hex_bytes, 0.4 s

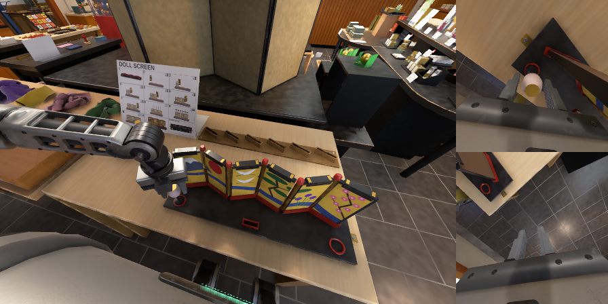R 510 243 139, 0 100 0, 65 0 76, 24. L -162 420 219, 1 100 1, 97 -1 25, 48. Base. Head 16 48. Camera 505, 0 74 67, 100 0 0

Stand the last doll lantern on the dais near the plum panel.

800800800800800800C6080180178780080080085C800800800800800
